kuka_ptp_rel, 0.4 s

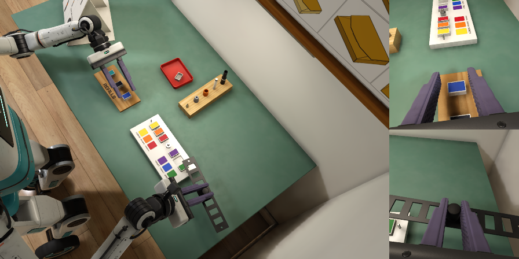R joints 20 55 -11 113 41 -61 -155, 598 -365 108, 82 6 -57, 7 -100 0, 21. L joints 27 32 -17 102 -97 80 -48, 490 100 50, 17 -79 -58, -98 -22 1, 46. Torso joints 288. Camera 381 -543 1080, 25 36 -90, 91 -40 9

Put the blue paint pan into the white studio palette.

R: GRIP(11.3)
L: PTP_REL {A1 -1.92, A2 -0.16, A3 -0.35, A4 -0.64, A5 -0.61, A6 -1.78, A7 -1.81}
